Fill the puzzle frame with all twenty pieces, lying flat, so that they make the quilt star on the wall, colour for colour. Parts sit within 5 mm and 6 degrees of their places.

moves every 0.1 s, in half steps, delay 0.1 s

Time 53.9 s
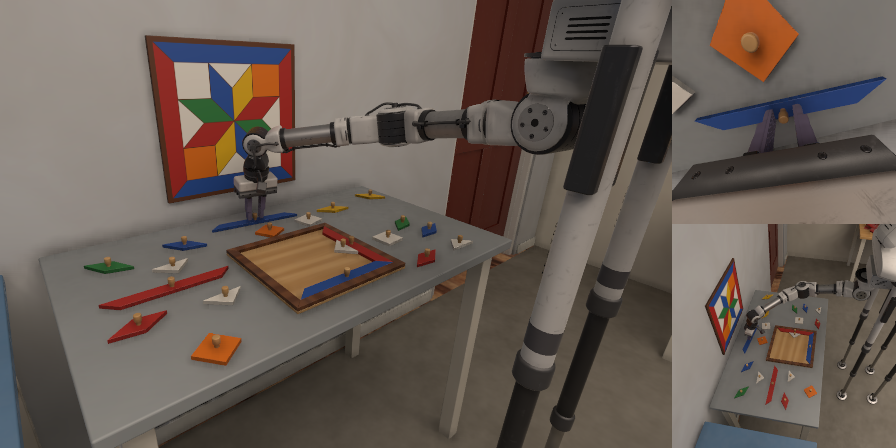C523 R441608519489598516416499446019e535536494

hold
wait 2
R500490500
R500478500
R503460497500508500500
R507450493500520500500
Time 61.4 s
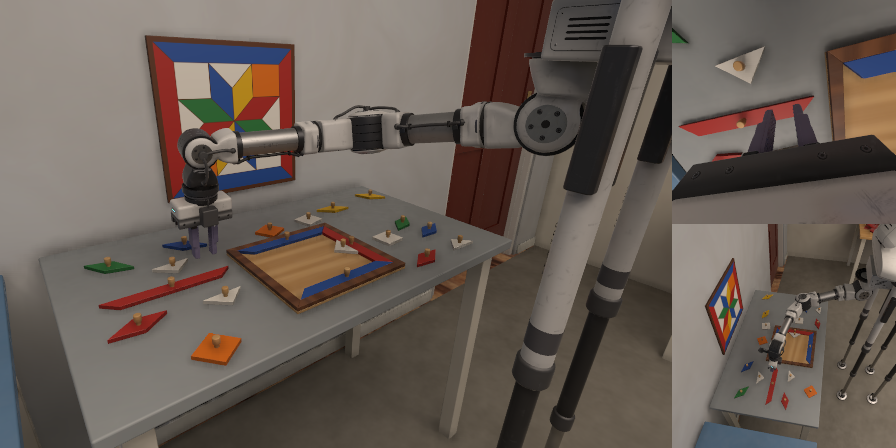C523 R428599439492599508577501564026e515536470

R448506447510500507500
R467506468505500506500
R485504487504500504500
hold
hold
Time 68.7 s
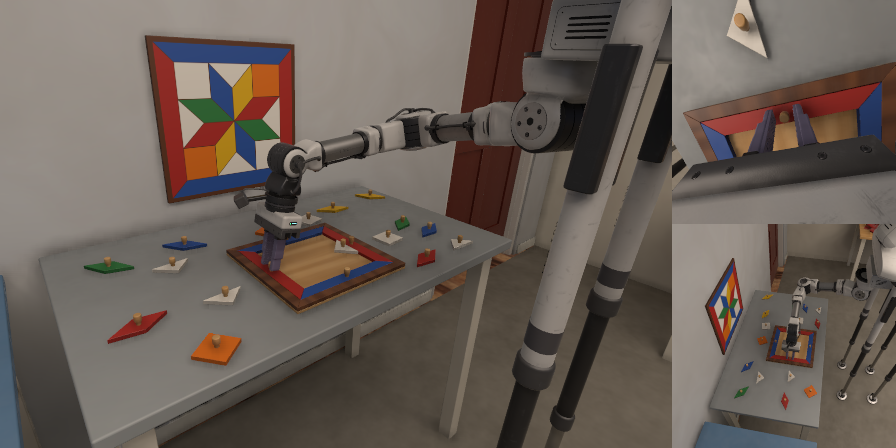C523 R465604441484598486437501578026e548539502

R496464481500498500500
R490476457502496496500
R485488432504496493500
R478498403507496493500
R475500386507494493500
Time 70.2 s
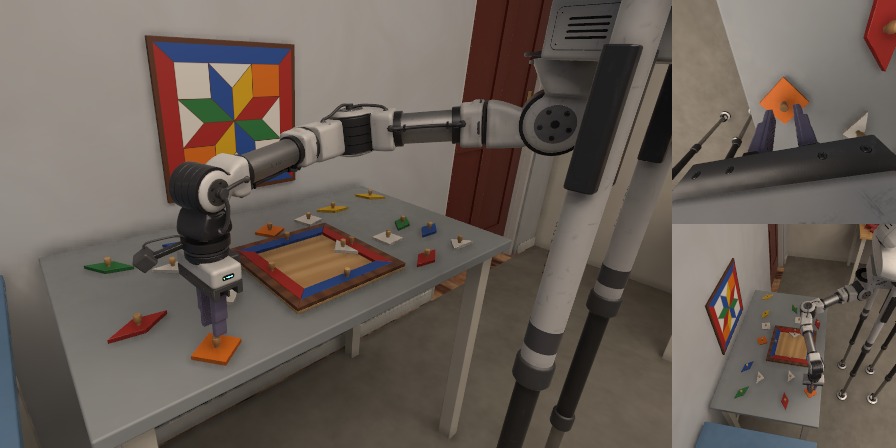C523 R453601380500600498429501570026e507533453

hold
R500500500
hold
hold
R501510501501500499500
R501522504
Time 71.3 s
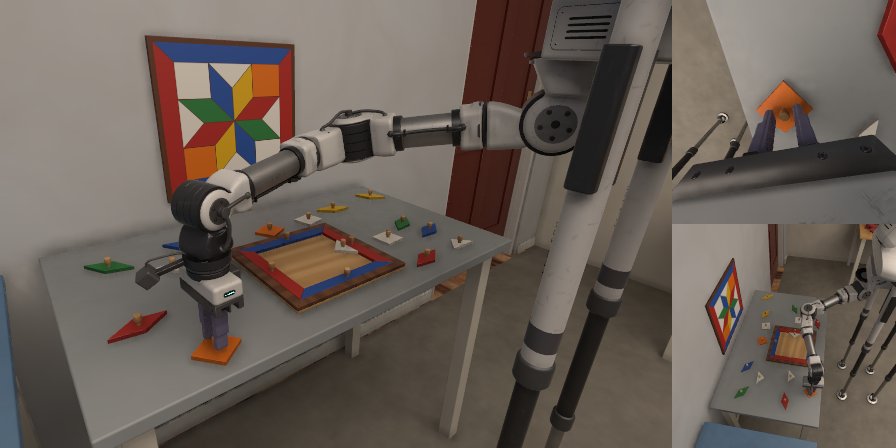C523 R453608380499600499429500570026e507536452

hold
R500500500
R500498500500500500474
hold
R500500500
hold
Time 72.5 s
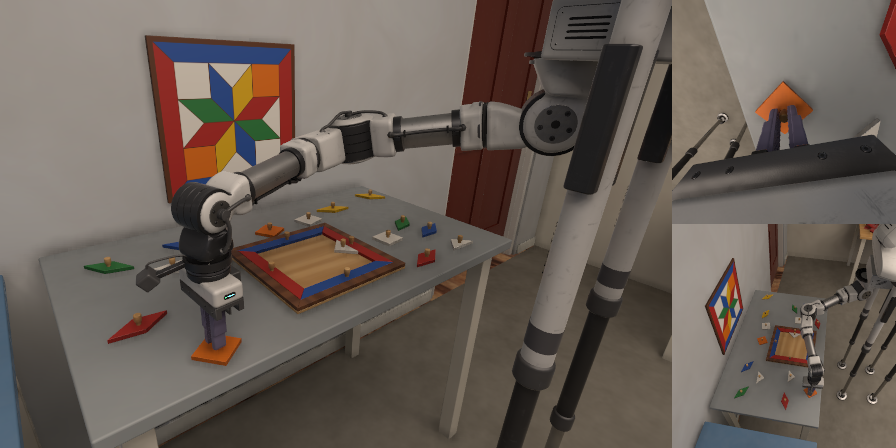C523 R453608380499600499429500570012e507537452

R505462509500496500500
R514452520500490500500
R526448542500480500500e518478554
R538452563499472499500e529480574
R550468585499462499500e544486593
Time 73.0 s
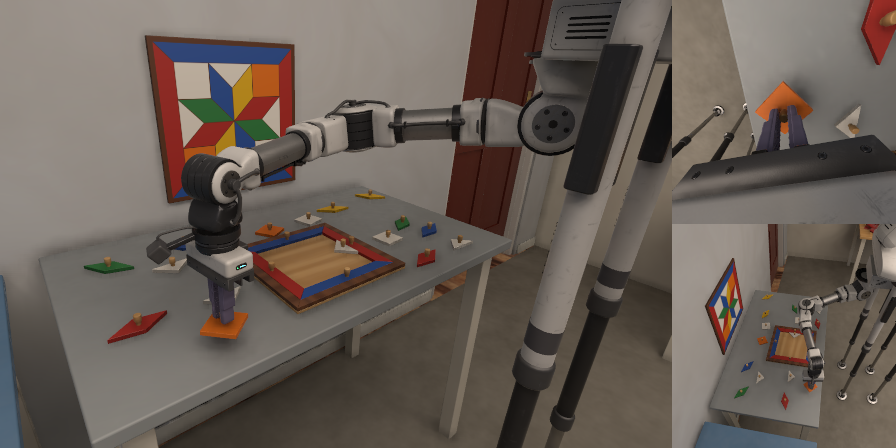C523 R456598386499600499422500563012e508532458

R560484600501454499500e555490599
R566496605501450499500
R567500607501450499500
R567500607501450499500
R566500608500450500500
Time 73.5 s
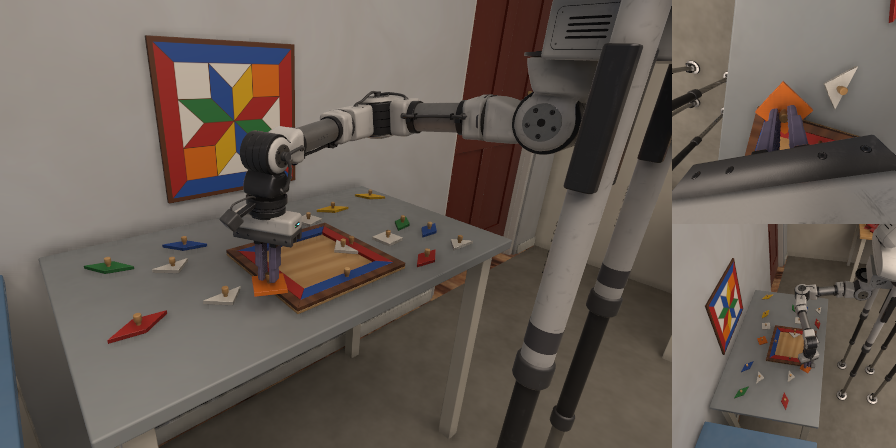C523 R472594411499600499404499527012e523529483

R560506600500454500500
R554514587501460499500
R542524565501470499500e560508540
R528532545500480497500
R513534523499490499500
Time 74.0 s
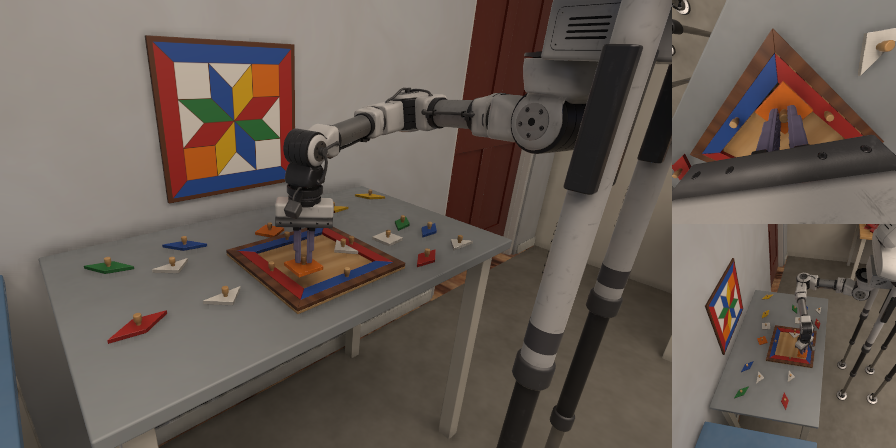C523 R485598433499600499400499492012e543528501

R505528509500496500500
R501518501
R500508500
hold
R500502500
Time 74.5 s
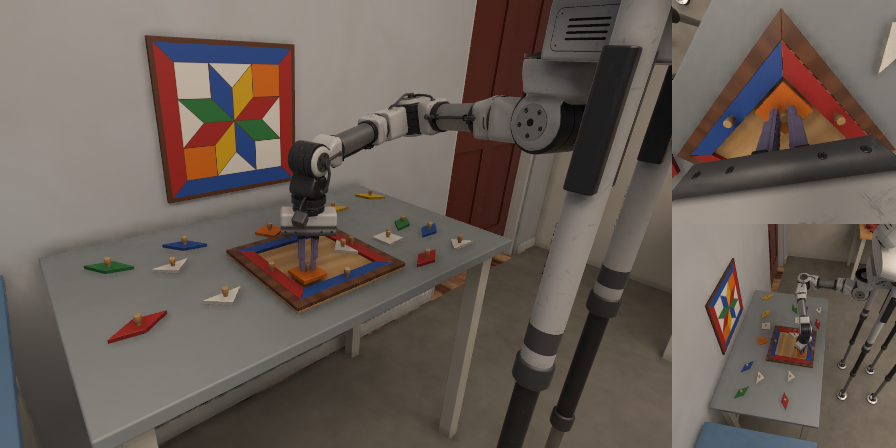C523 R487603435499600499401499489012e546531502

hold
R500500500
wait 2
R500502500
R500504500
R500508500500498500500
R500508500
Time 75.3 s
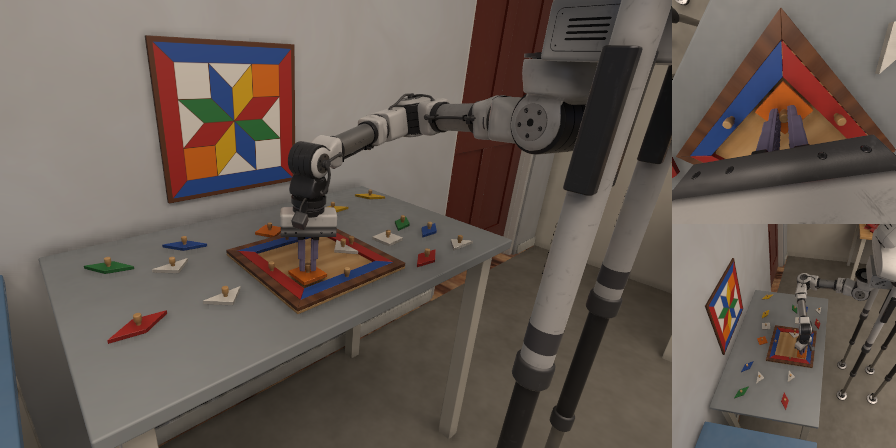C523 R487603435499600499401499489012e546531502

R500510494
R499512490
R499510493
R500508497
hold
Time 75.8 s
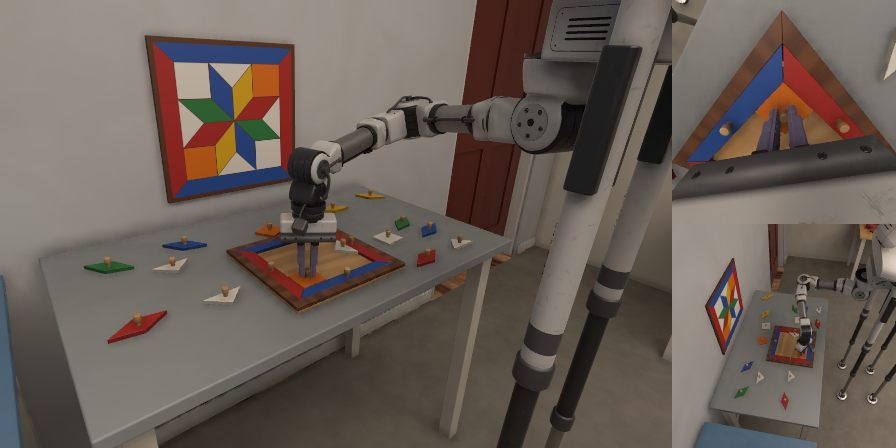C523 R486606434499600499401499488012e545532502

hold
hold
R500502500500500500514
hold
hold
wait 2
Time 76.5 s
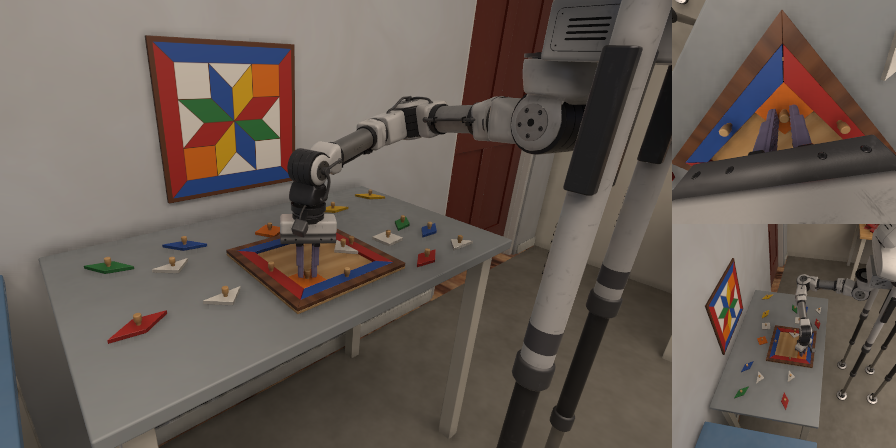C523 R486606434499600499401499488024e545532502

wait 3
R500488500
R500474500
R504464504
R512464513
R529476536500502500500
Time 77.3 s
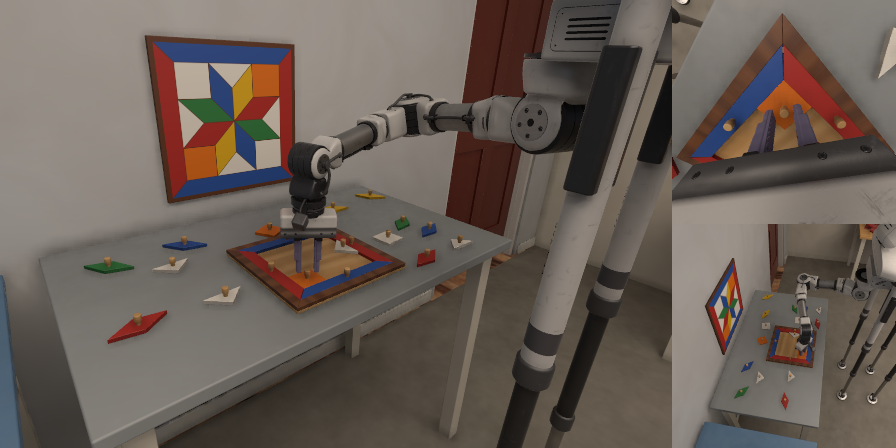C523 R487602434499600499401499488026e546530502

R548488560
R565498581500502500500e603494546
R578500594500502500500e624494545
R585500599e633490537
R584500602500504497500
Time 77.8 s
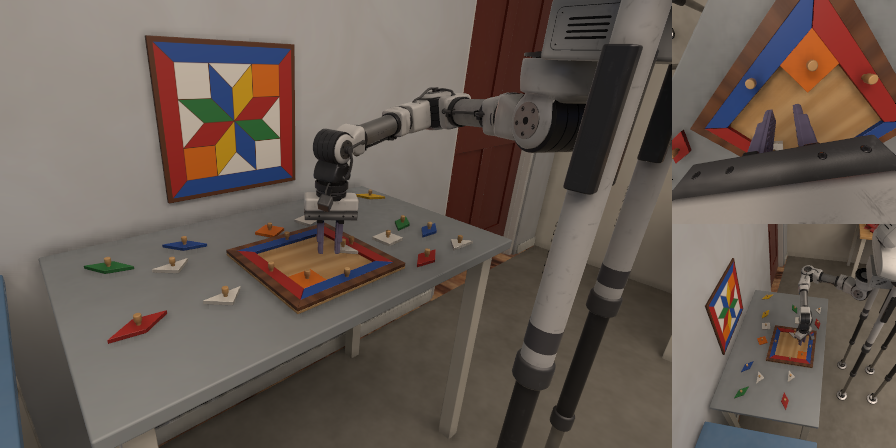C523 R499599450499600498401499490026e566527511

R584500602
R586500603
R587502602501502499500
R584506602e626486486
R579508593501502499500
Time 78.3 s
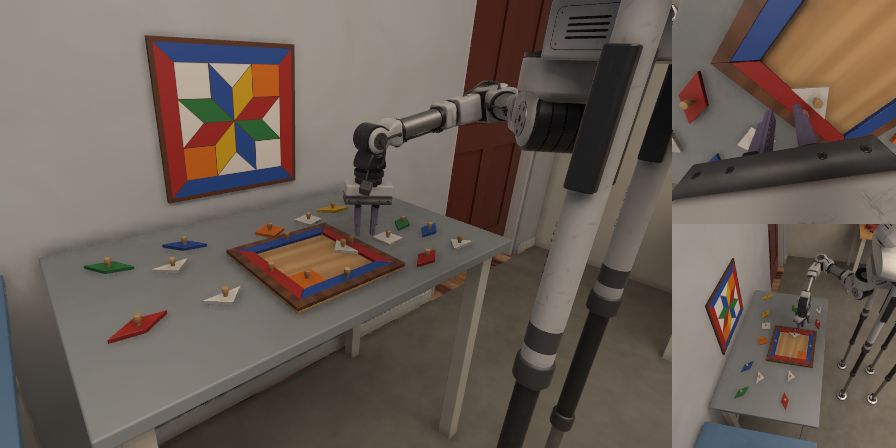C523 R521599476499600499400499492026e601522515

R568512581499502499500
R550512560
R531510539
R514506517
R505502506501502499500
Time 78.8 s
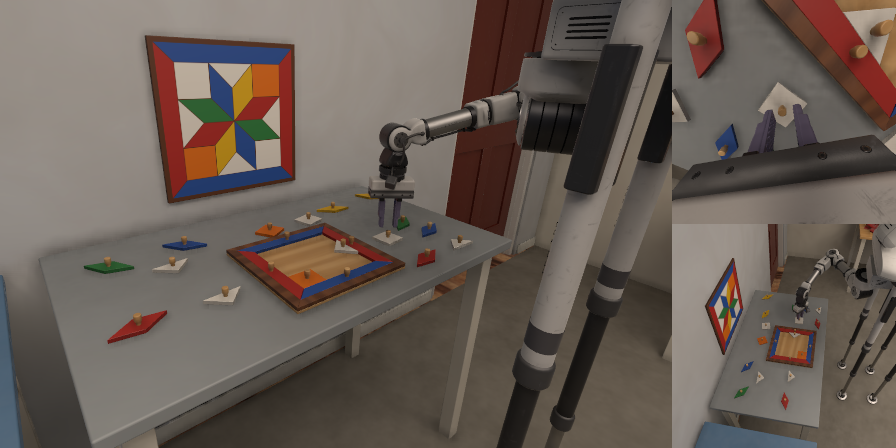C523 R536601494500600498400499493026e622520510

R500502500
hold
hold
hold
R499508499
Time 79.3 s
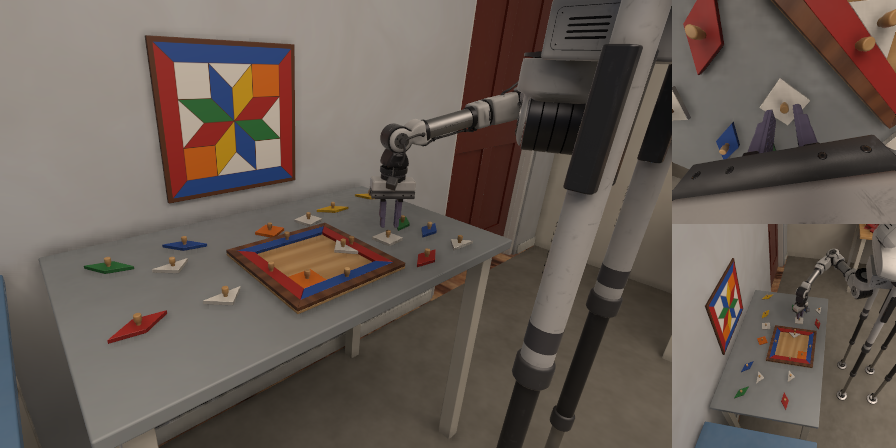C523 R537602495500600499400500494026e622520510

R499520499
R500528500
R500528500
R500522500
R500514500
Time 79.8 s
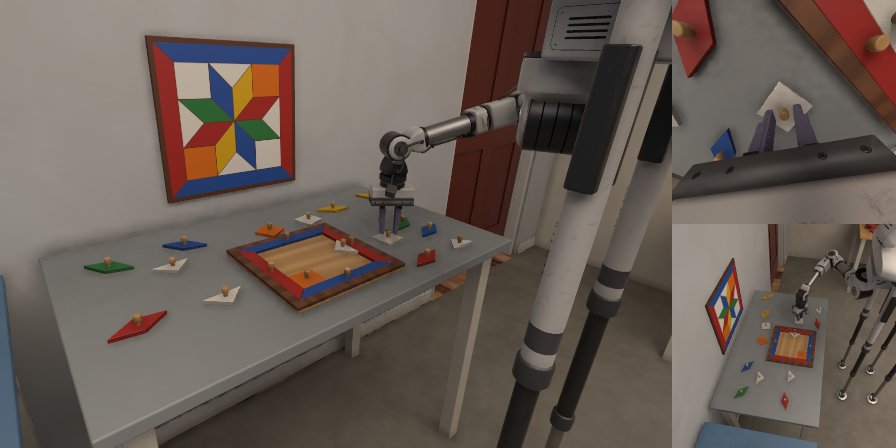C523 R536607494500600498400500494026e621522510

R500506500
hold
hold
R500500500500500500474
hold
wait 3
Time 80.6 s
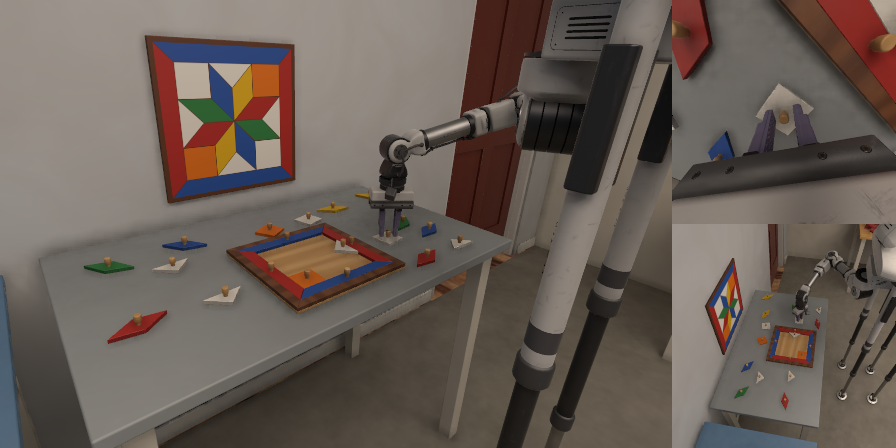C523 R536609494500600499400500494026e621523510

hold
hold
hold
R500490500
R499476499
R493460490
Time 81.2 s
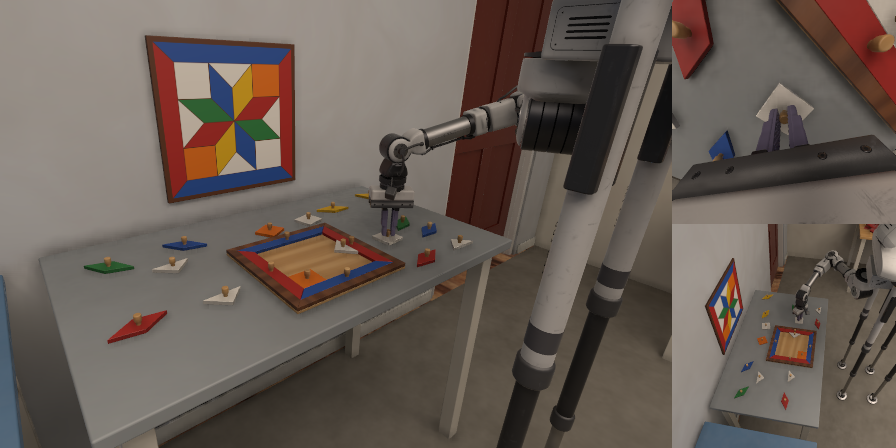C523 R536607494500600499400500494012e621523510

R484452474e490484504
R468450448500502500500
R453456423500504500500
R439470406500506500500
R434486395499506501500
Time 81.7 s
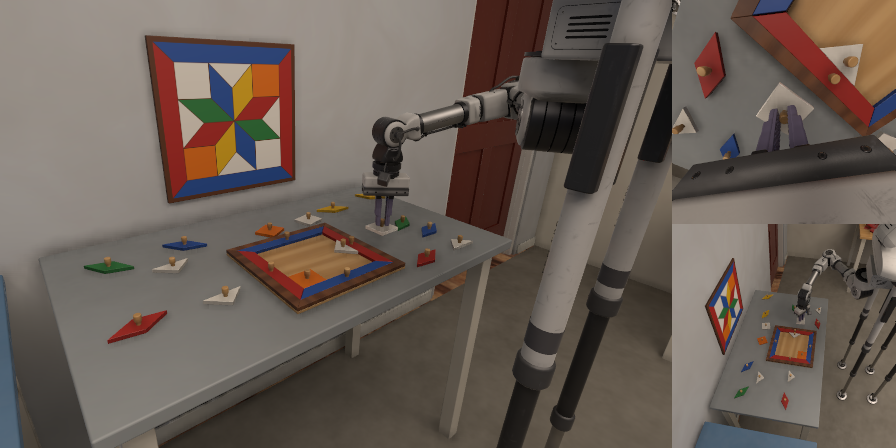C523 R529596482500600499400500496012e614519512

R434502395499506501500
R438512402499506501500
R452522422
R466530447500502500500e429532495
R484532471
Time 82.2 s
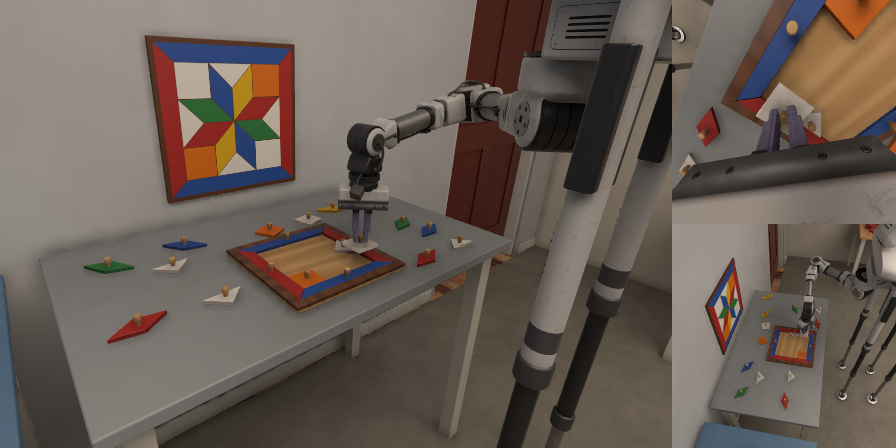C523 R515598459500600498400500501012e586523515

R495526489
R500516500
R501508501
R499504501
hold
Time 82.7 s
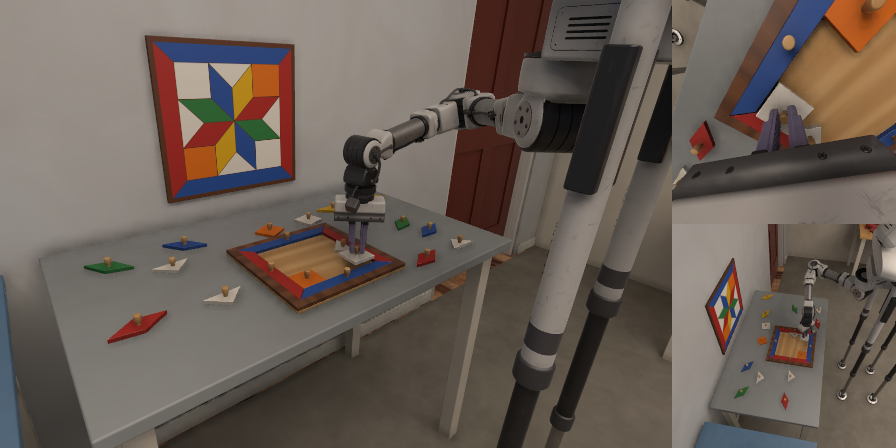C523 R514603457500600498400500501012e581527514

R500500500
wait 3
R500502500
R503504500
R503508500
R501510499
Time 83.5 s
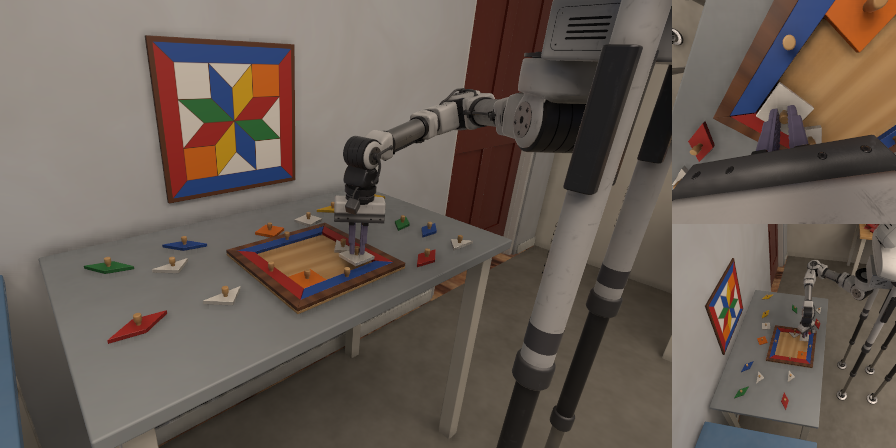C523 R514604457500600498400500501012e581527514

R504510499
R508510500
R507510502
R504508502499500499500
hold
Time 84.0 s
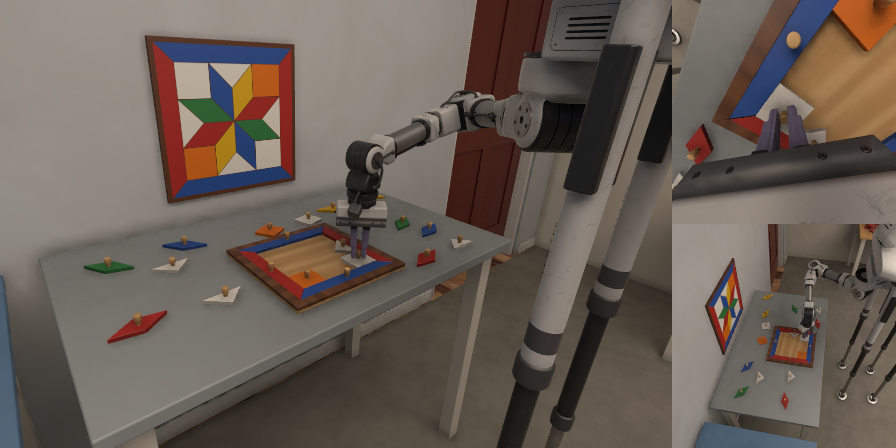C523 R515606457500600498400500501012e582528514

R503502500
hold
hold
R503502500500500500514
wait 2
R503502500500500497500
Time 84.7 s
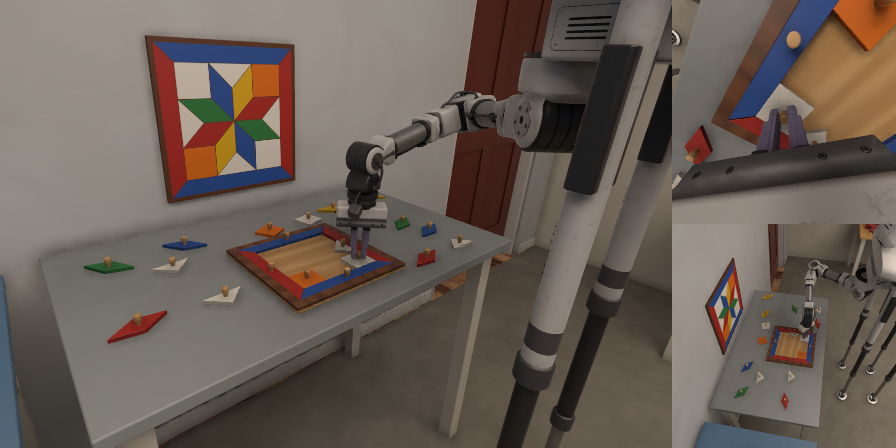C523 R515606457499600498400499501012e583529514

hold
hold
hold
hold
R500486500
R500474500
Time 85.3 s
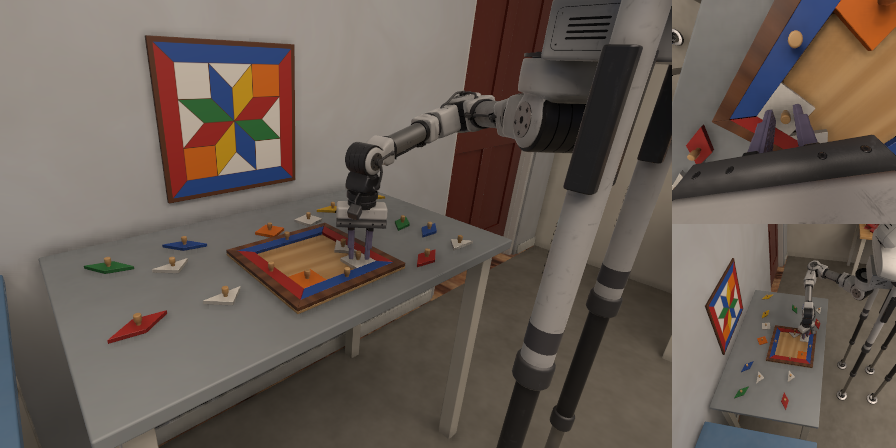C523 R515607457501600498400501501026e582529514

R506464503
R517464506
R539474518496500501500
R564488530494498500500
R591498541492498500500e633492493
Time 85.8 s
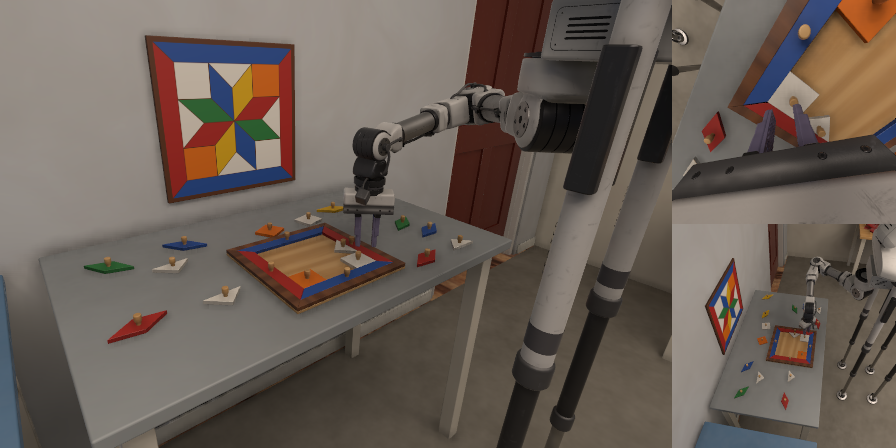C523 R520599459500600496400500501026e588524515

R609500549492496500500e658490478
R619500553489496500500e671484460
R620500555490496498500
R619500553490496498500
R619502553490496498500
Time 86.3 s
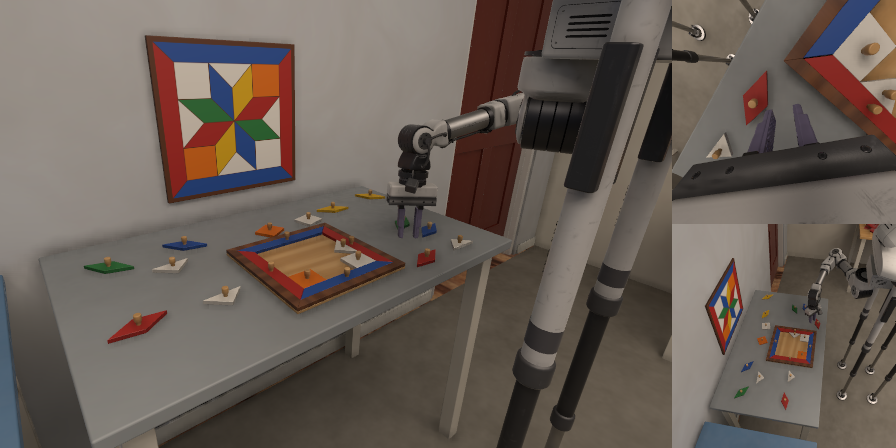C523 R548599472500599488400500498026e627520508

R620502555490498498500e629474407
R619504553490498498500e612480403
R609508549492496500500
R593510541493496498500
R568510529493498498500
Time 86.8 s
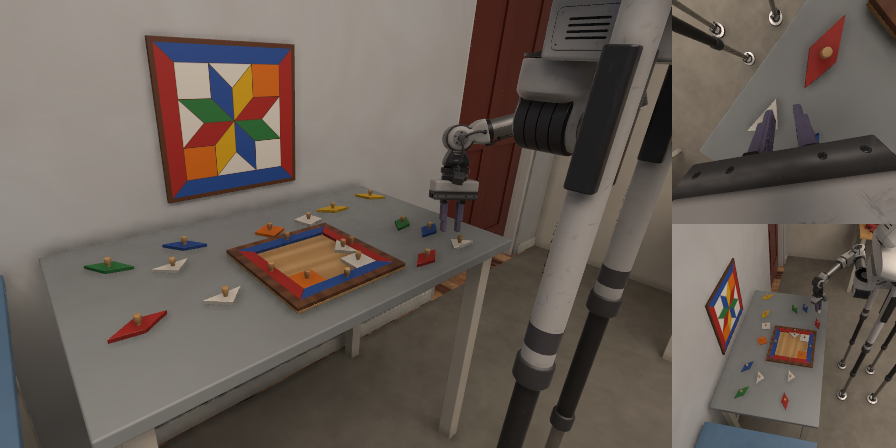C523 R577600485500598480400499495026e659513485

R542508518496498498500
R520506509
hold
hold
R500500500
hold
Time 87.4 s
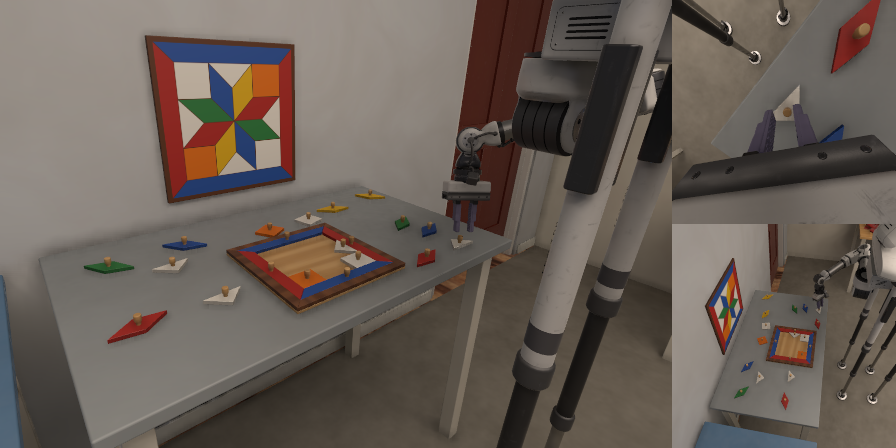C523 R584602489501598478400500494026e664512478

hold
R496510501
R493520501
R496526501
R497524500
R499520499
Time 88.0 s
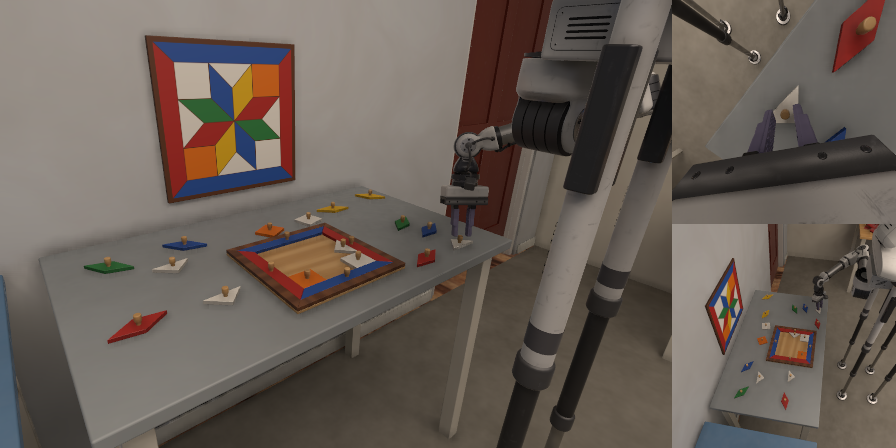C523 R584605489501598478400500494026e663514479

R500514500
hold
hold
R500500500500500500474
hold
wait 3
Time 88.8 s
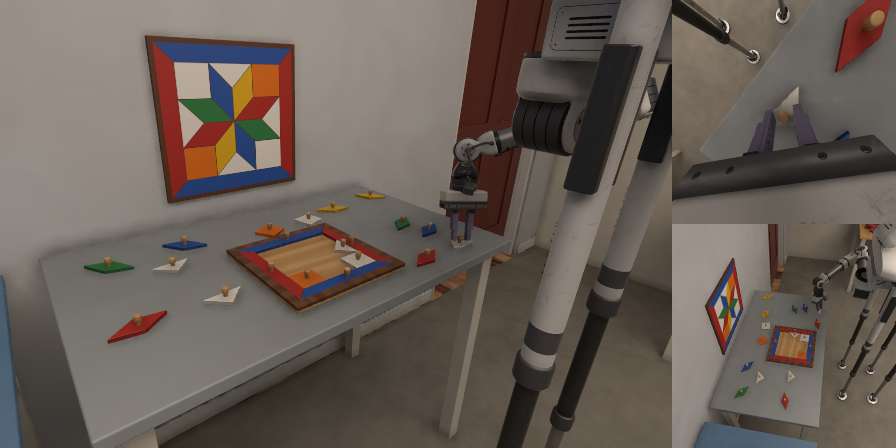C523 R583608489501598478400500494026e663516480

hold
hold
hold
R500488500
R497476500
R486462494
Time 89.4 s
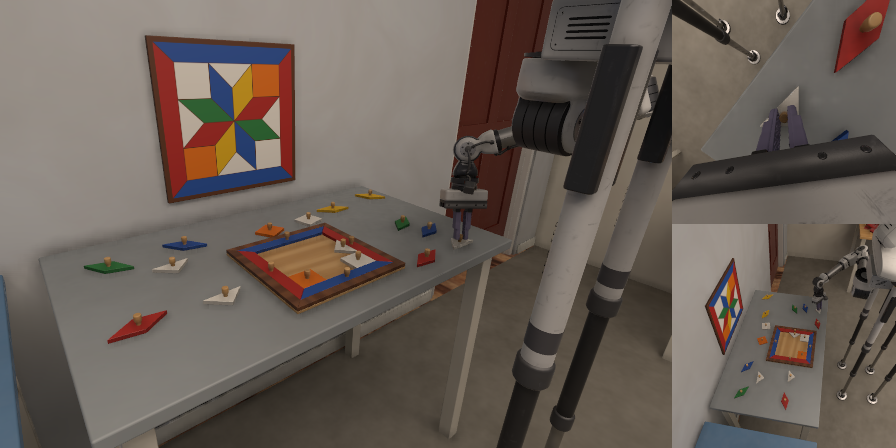C523 R583606489501598478400500494012e663515480

R468452483
R437450465
R411456449e446502562
R390472438e418514585
R379486432499498501500e388522597
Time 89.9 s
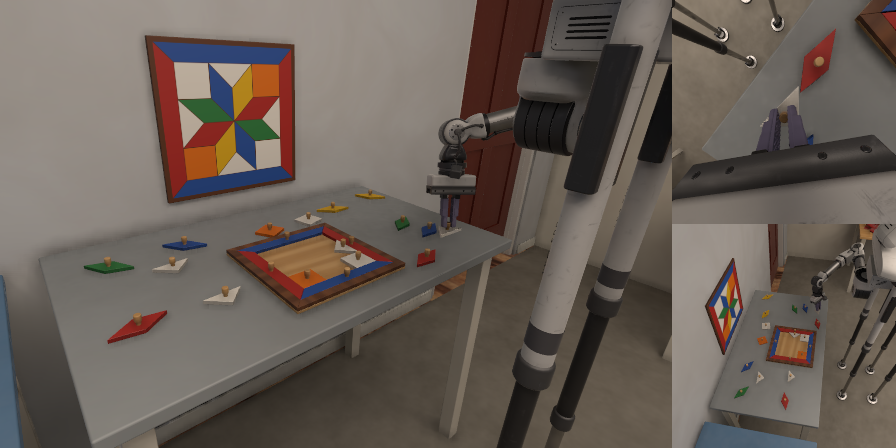C523 R569595481502598478400500494012e657511487

R375496431e371530596
R375500428
R376500430500498503500
R376500430
R376500430
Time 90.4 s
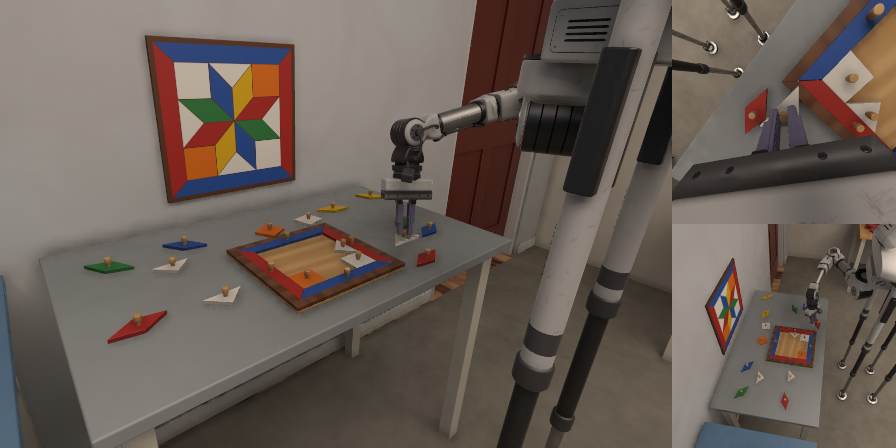C523 R539594463502597478400500492012e622518510

R376502430
R381506431500498500500
R387512436
R411522449
R437532465500500503500e425530485
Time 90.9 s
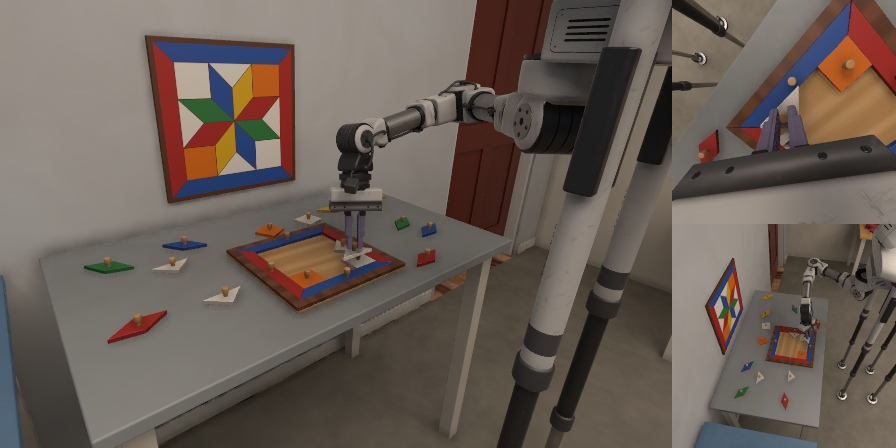C523 R509596446503597478400501491012e580523514

R467532485e468530492
R487526495
R497518500
hold
R499504501
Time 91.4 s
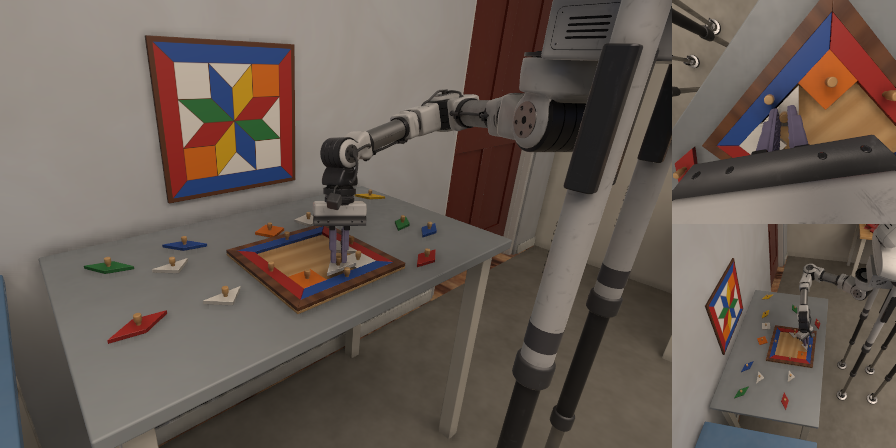C523 R503602442502597478400500491012e570528512

hold
R501500501
hold
hold
hold
R500506500514502500500
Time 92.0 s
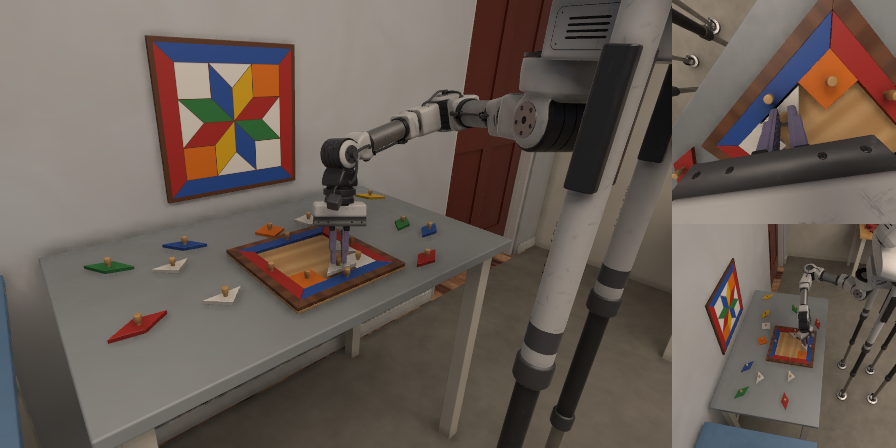C523 R503602442502597478400500491012e570529512

R499510501530504502500
R499508501538504503500
R500502503538504503500
R500500503537504504500
R500500503534504504500
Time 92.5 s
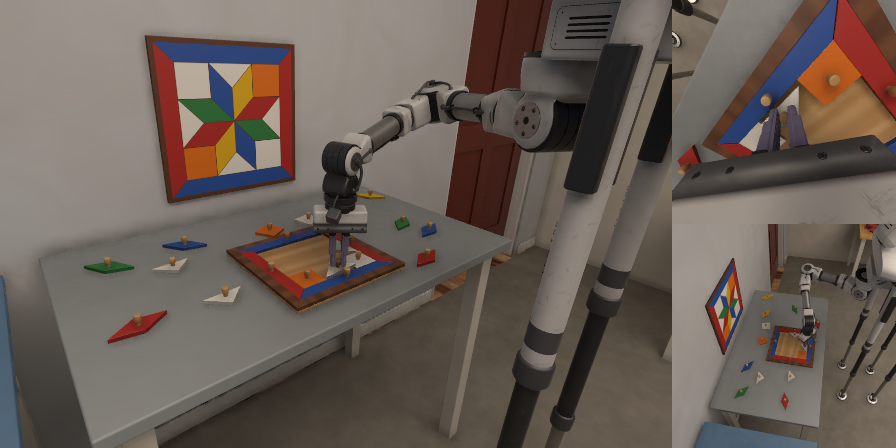C523 R503604443500600500400500494012e559522509

R500504503524504502500
R500510503
R499514501
R499516499
R502518496
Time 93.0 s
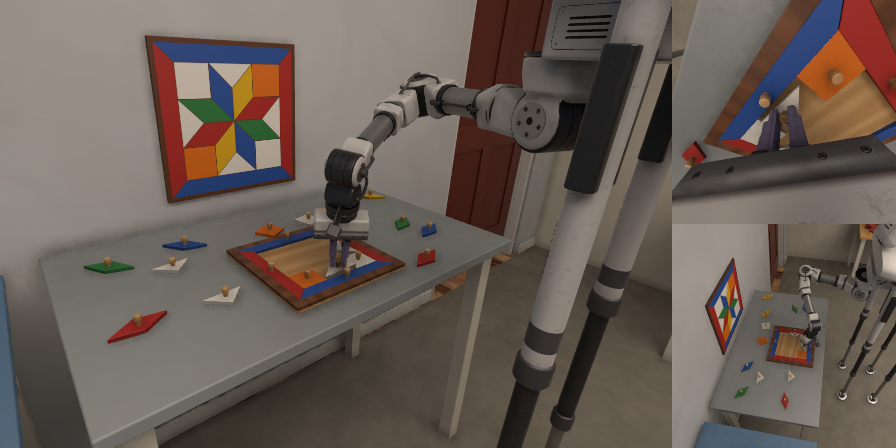C523 R503605444498598518400499496012e550519505

R504522493
R506522492
R504522493
hold
hold
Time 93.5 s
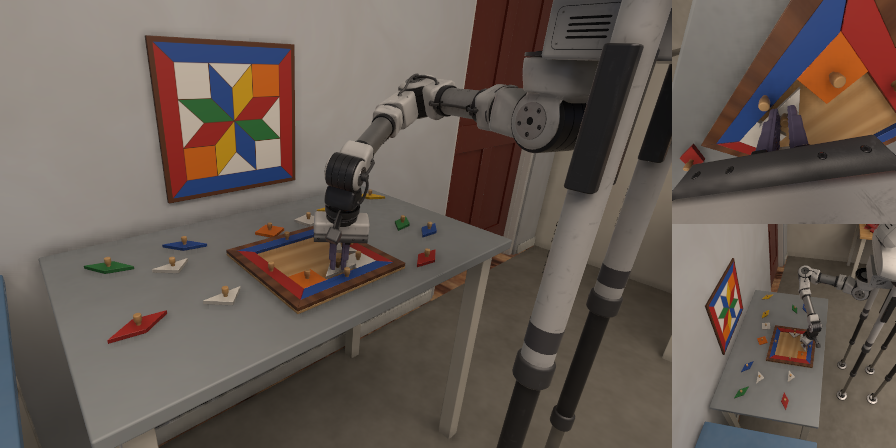C523 R503606443498598519400499496012e549519505

hold
R504508496
R504502496
R504496496
R503490497
R500490500
